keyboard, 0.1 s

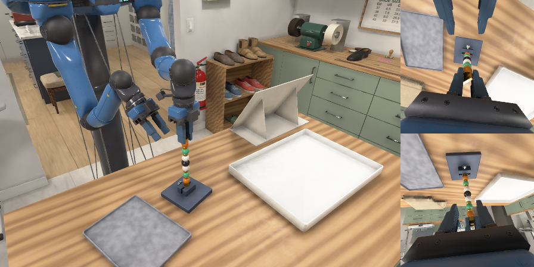R -136 489 799, 60 73 -33, 49 0 87, 42. L -50 475 750, 0 100 0, 66 0 75, 21. Base. Camera 730, 0 52 85, 100 0 0

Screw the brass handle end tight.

L> e12 x9
